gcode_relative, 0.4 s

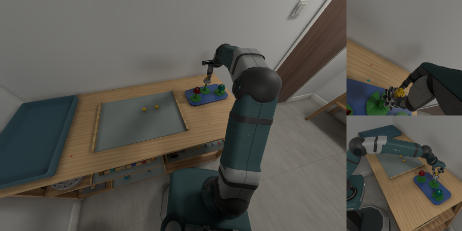R 731 10 148, 0 0 -100, 100 -1 0, 10, tips 12 27 125, 17 59 126, 7 45 70. Camera 14 180 616, 60 6 -80, 10 -99 0

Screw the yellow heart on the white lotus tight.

G91 G1 X0.0 Y0.1 Z0.0 A0.0 B0.0 C0.0 S16.9
M100 (thumb) -4.8 -19.9 3.2
M100 (index) -1.4 20.0 4.0
